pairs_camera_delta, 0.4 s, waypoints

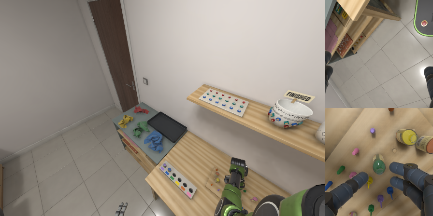R 501 581 807, -1 73 68, -11 -68 73, 29, tips 0 -24 145, 12 23 146, -12 23 146. L -217 608 571, 3 36 93, -4 93 -36, 126, tips 0 75 145, 12 -74 147, -12 -74 147. Base. Camera 1845, 0 -76 -65

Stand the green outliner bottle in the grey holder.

R: position x=+3 y=+31 z=+27 rotation rx=-0.1 ry=-0.3 rz=-0.7 grip=-1 thumb thumb_x=+0 thumb_y=+0 thumb_z=+0 index index_x=+0 index_y=+0 index_z=+0 middle middle_x=+0 middle_y=+0 middle_z=+0 | L: position x=-1 y=+0 z=+0 rotation rx=+0.0 ry=+0.0 rz=+0.0
